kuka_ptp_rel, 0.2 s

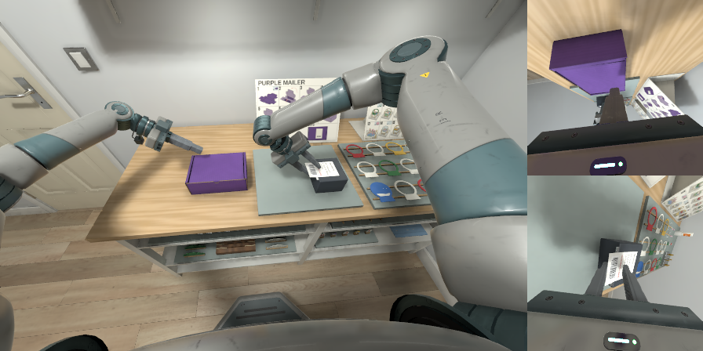R joints 103 16 -124 102 89 -103 80, 574 -237 899, 1 -71 -71, 1 -71 71, 35. L joints 77 48 -81 77 132 -65 106, 687 195 931, -1 -80 -60, 100 -1 0, 0. Torso joints 666. Base. Head -6 49. Camera 135 -6 1388, 65 -7 -76, -10 -100 0

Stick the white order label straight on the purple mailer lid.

R: PTP_REL {A1 0.89, A2 0.14, A3 0.60, A4 0.15, A5 0.71, A6 -0.72, A7 -0.46}
R: GRIP(35.0)
L: PTP_REL {A1 0.00, A2 -0.03, A3 0.00, A4 -0.05, A5 0.01, A6 -0.02, A7 -0.01}
